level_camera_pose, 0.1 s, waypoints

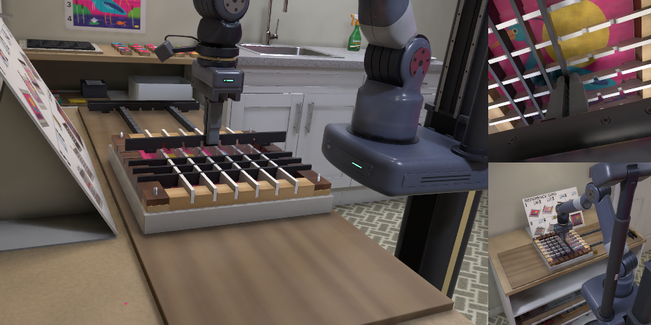R -35 231 772, 0 100 1, -40 -1 92, 4. Base. Camera 329, 3 34 94, 100 -9 0
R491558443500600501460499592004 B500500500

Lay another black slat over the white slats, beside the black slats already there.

R491559443499600500460500592000 B501500500
